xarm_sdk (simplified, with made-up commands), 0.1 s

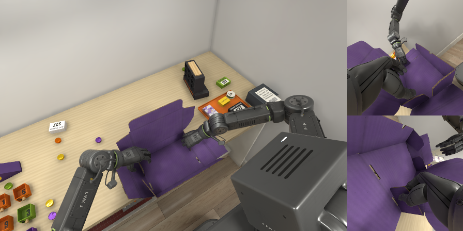R 473 -120 35, 42 0 -91, 0 100 1, 0, tips 15 35 104, 18 44 106, 5 42 105, -10 41 100, -24 39 92. L 443 126 151, 0 -17 -99, 2 99 -17, 48, tips 13 -10 105, 18 -71 105, 3 -71 105, -10 -73 102, -23 -75 92. Base. Camera 102 183 865, 53 -32 -79, -54 -84 -2
right.set_servo_cartesian([472.6, -119.6, 35.4, 179.6, 25.1, 179.6])
right.set_gripper_position(0)
right.move_thumb(14.9, 34.6, 103.7)
right.move_index(17.8, 43.7, 105.8)
right.move_middle(4.7, 42.3, 104.5)
right.move_ring(-9.5, 41.5, 100.3)
right.move_little(-23.5, 39.5, 91.8)
left.set_servo_cartesian([443.3, 125.7, 151.4, -170.3, 0.2, 178.9])
left.set_gripper_position(511)
left.move_thumb(12.9, -10.0, 104.8)
left.move_index(17.5, -70.8, 105.5)
left.move_middle(3.1, -71.3, 105.3)
left.move_ring(-10.4, -73.3, 101.9)
left.move_little(-22.8, -74.5, 91.5)
base.move(0.0, 0.0, 0.0)

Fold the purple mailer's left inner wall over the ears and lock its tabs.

right.set_servo_cartesian([475.2, -121.1, 23.5, 179.8, 24.6, 179.4])
right.move_thumb(20.3, 73.5, 75.8)
right.move_index(14.9, 19.6, 91.9)
right.move_middle(4.0, 30.2, 97.6)
right.move_ring(-9.2, 39.1, 99.2)
right.move_little(-22.3, 37.5, 91.3)
left.set_servo_cartesian([461.3, 193.7, 145.6, -156.8, 0.2, 177.5])
left.set_gripper_position(574)
left.move_thumb(12.9, -5.2, 104.6)
left.move_index(17.5, -73.3, 105.4)
left.move_middle(3.1, -71.8, 105.4)
left.move_ring(-10.4, -73.2, 101.9)
left.move_little(-22.9, -75.2, 91.7)
